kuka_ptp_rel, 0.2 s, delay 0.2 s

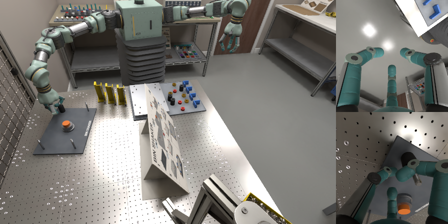R joints 82 70 -93 58 -115 94 73, 455 -639 34, 1 0 -100, 39 92 0, 14, tips 0 4 145, 21 4 109, -16 10 108. L joints 110 45 -89 69 -135 139 -138, 553 362 298, 0 0 -100, -35 -94 0, 37, tips 0 27 146, 23 -13 147, -23 -13 146. Torso joints 322. Base. Camera 1355 -428 767, -64 34 -69, 42 91 6

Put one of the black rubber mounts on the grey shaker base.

R: PTP_REL {A1 -0.01, A2 -1.42, A3 0.04, A4 -1.47, A5 0.01, A6 0.12, A7 -0.10}
R: GRIP(10.8)
R: SET_index({index_x -1.5, index_y 1.0, index_z -1.1})
L: PTP_REL {A1 -0.01, A2 -0.06, A3 -0.01, A4 -0.06, A5 -0.01, A6 0.00, A7 0.00}
